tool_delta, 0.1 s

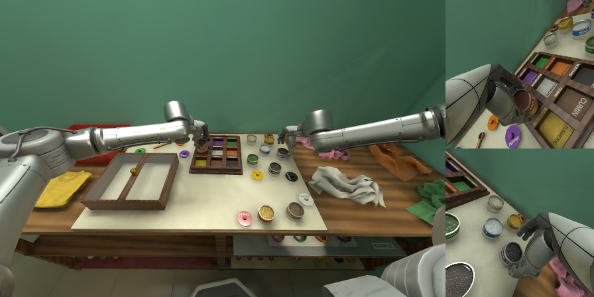R 302 479 543, 0 100 0, -10 0 100, 71, tips 12 7 134, 25 95 136, 6 94 135, -11 43 72. L -103 462 556, 0 100 0, -41 0 -91, 47, tips 13 -19 134, 26 -82 135, 6 -82 135, -12 -47 60. Base. Camera 565, 0 67 74, 100 0 0

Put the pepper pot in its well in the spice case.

R500500500500500500501i500500500r500500499 L495499502500500500486t500483497i499508498m500508499r500501500 B500500500
